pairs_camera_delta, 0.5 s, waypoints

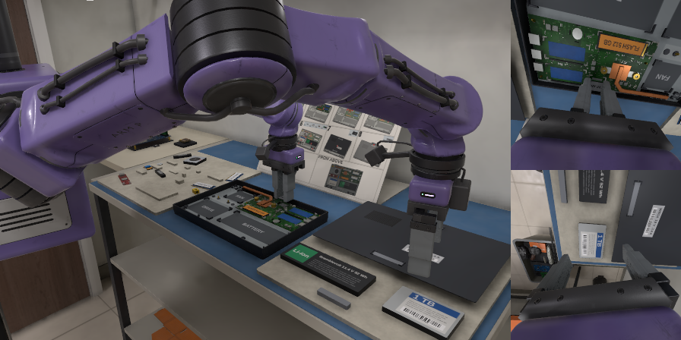R 256 118 594, 4 94 34, 52 -32 80, 94. L 71 60 983, 4 94 34, -70 -22 68, 21. Base. Camera 445, -4 -94 -35

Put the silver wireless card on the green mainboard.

R: position x=+0 y=+0 z=+0 rotation rx=+0.3 ry=-0.2 rz=-0.3 | L: position x=+1 y=+13 z=+4 grip=-7 | base forward=+0 left=+0 turn_left=+0.0
